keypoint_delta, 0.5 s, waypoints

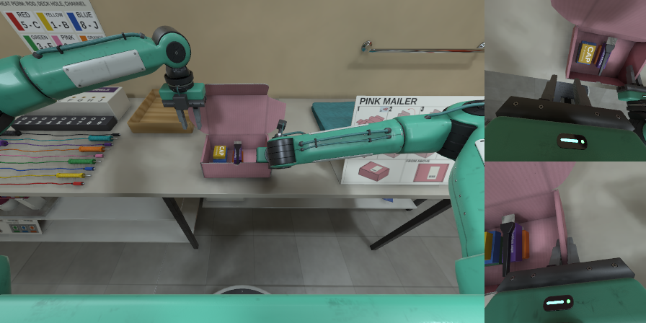R 101 483 471, -1 75 66, 100 1 0, 9. L -156 327 459, 1 100 1, 100 -1 -1, 34. Base. Head 0 47. Camera 534, 0 73 68, 100 0 0

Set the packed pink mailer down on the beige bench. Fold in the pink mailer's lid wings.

R499498501486502498516501498 L498499500501501500501501500 B500500500
